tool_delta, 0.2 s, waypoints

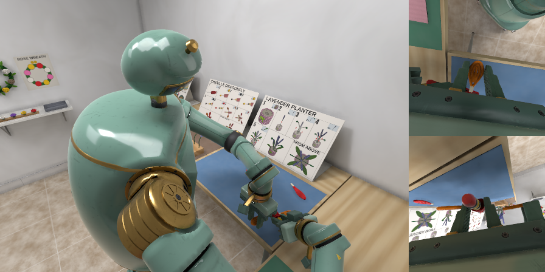R 240 622 476, -26 60 76, -95 1 -33, 26. L 153 603 459, 1 100 2, -56 -1 83, 28. Base. Camera 688, -1 51 86, 100 2 0

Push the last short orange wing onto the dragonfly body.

R500500500499500499499 L493497513500500500473 B500500499
